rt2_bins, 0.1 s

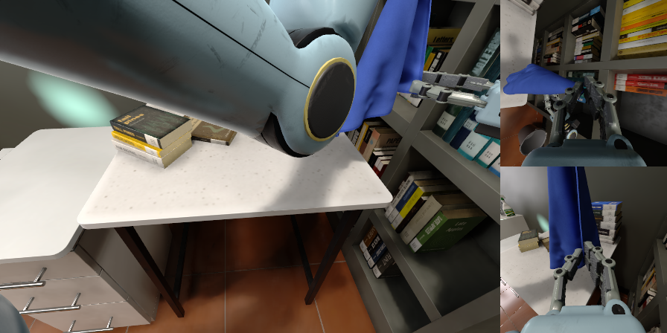R 630 75 953, 23 97 -8, 97 -23 -2, 3. L 622 154 1178, 81 -9 -58, 51 -40 77, 3. Head 40 41. Camera 139 54 1101, 58 49 -66, 64 -77 0

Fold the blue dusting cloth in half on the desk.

0 128 128 128 128 128 128 255 128 128 128 128 128 128 240 128 128
